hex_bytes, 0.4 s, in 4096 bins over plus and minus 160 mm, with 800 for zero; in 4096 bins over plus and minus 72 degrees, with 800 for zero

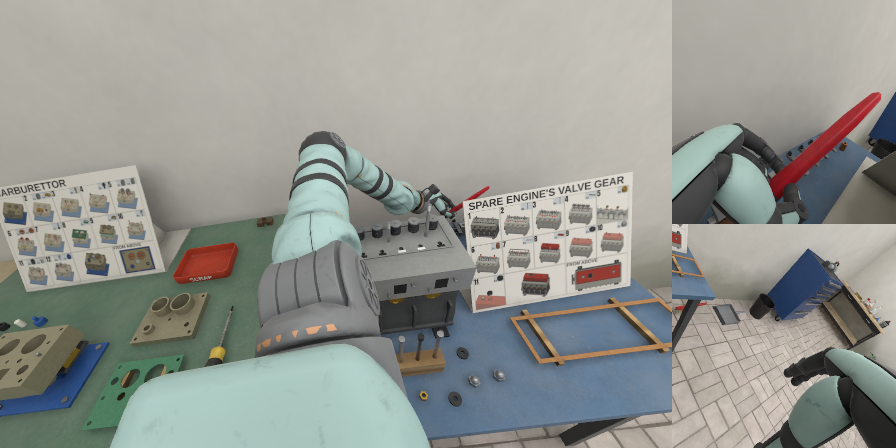R 444 291 -336, 0 100 0, 92 0 39, 81, tips 13 -10 103, 18 89 104, 3 90 105. L 287 506 598, 75 56 -35, -35 -11 -93, 4, tips 16 -27 90, 15 -49 90, 5 -38 52. Base. Head 80 39. Camera 1365, -9 64 77, 99 14 0

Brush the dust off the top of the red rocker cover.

7FF80580280080080000080080080080080080080080080079D83777480A7F17F1FFF800800800800800800800800800800800800800800
